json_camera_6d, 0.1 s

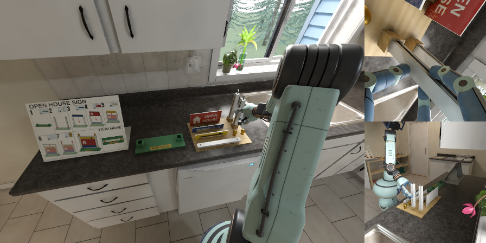R 342 -49 819, -15 -1 99, -13 -99 -3, 29, tips 0 -32 147, 16 7 151, -16 7 151. Base. Head -37 41. Camera 634, 0 -75 -66
{"arm": {"position": [0.342, -0.049, 0.819], "rotation": [-0.980, 0.131, -0.147, -0.127, -0.991, -0.032], "gripper": 0.029, "thumb": [0.000, -0.032, 0.147], "index": [0.016, 0.007, 0.151], "middle": [-0.016, 0.007, 0.151]}, "base": [0.000, 0.000, 0.000], "head": [-0.645, 0.720]}

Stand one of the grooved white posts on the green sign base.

{"arm": {"position": [0.342, -0.049, 0.819], "rotation": [-0.980, 0.130, -0.148, -0.128, -0.991, -0.028], "gripper": 0.013, "thumb": [0.000, -0.032, 0.147], "index": [0.001, 0.003, 0.145], "middle": [-0.001, 0.002, 0.145]}, "base": [0.000, 0.000, 0.000], "head": [-0.643, 0.720]}
